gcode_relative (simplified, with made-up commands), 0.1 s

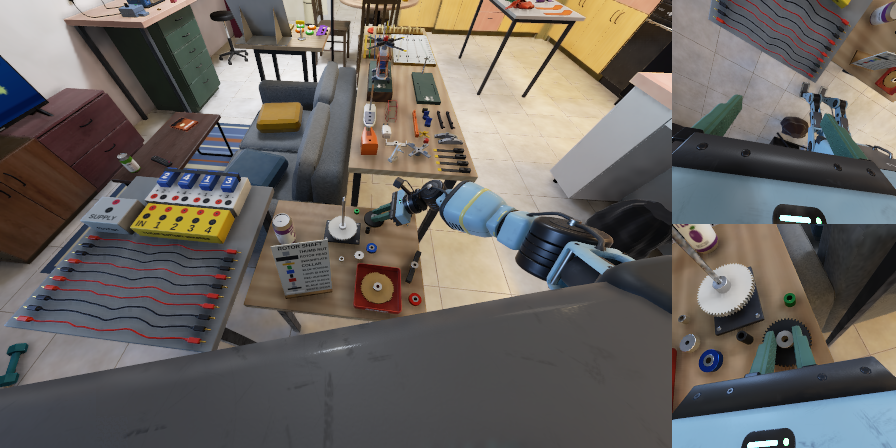R 615 -227 27, 28 69 -67, 92 -38 0, 23. L 309 430 510, 0 0 -100, 0 -100 0, 110. Base. Head -9 55. Camera 171 -12 652, 56 -9 -82, -16 -99 0

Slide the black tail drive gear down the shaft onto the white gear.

T1 G91 G1 X0.0 Y0.0 Z7.8 A0.0 B0.0 C0.0 S9.9
